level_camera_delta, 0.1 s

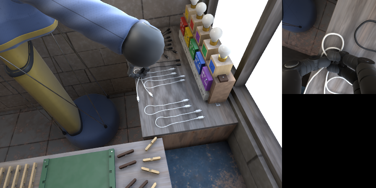R -101 892 786, 0 100 -1, 91 1 42, 0, tips 0 -8 159, 15 4 159, -15 5 160. Camera 1683, -8 81 58, 100 10 0

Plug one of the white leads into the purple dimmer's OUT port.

R506494506500478500500t500517487i500487491m500486490
